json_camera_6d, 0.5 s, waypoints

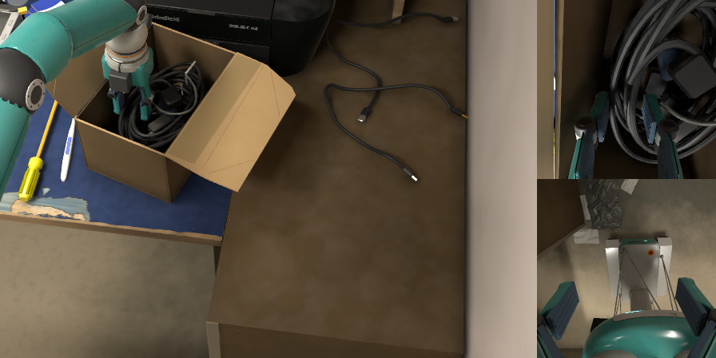R -18 350 978, -1 59 81, -13 80 -58, 96. L -232 -124 1531, -6 57 82, 97 23 -9, 35. Camera 1262, 1 -59 -81
{"right": {"position": [-0.018, 0.350, 0.978], "rotation": [0.991, 0.116, -0.067, -0.133, 0.802, -0.582], "gripper": 0.096}, "left": {"position": [-0.232, -0.124, 1.531], "rotation": [0.242, -0.786, 0.569, 0.968, 0.231, -0.094], "gripper": 0.035}}

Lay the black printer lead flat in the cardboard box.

{"right": {"position": [-0.019, 0.350, 0.978], "rotation": [0.991, 0.116, -0.067, -0.134, 0.802, -0.582], "gripper": 0.096}, "left": {"position": [-0.232, -0.155, 1.485], "rotation": [0.241, -0.788, 0.567, 0.968, 0.239, -0.081], "gripper": 0.035}}
